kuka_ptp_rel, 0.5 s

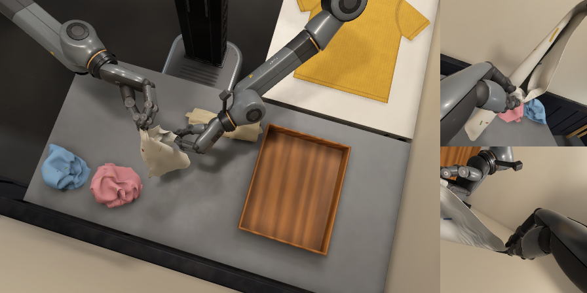R joints 67 49 -74 104 -31 -5 26, 589 128 480, 88 44 -15, -45 89 1, 0, tips 14 43 124, 24 51 125, 6 51 126, -13 48 121. L joints 12 69 -47 108 20 10 113, 553 164 278, 10 -94 -34, -99 -10 0, 0, tips 17 -47 123, 24 -55 126, 6 -45 124, -13 -47 121. Torso joints 819. Base. Camera 721 349 1165, -19 -6 -98, -30 95 0

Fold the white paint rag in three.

R: PTP_REL {A1 -5.56, A2 -1.70, A3 5.57, A4 -1.26, A5 -2.90, A6 5.09, A7 -3.76}
L: PTP_REL {A1 1.27, A2 -1.25, A3 -1.16, A4 -1.43, A5 0.42, A6 1.31, A7 0.14}
L: GRIP(0.2)
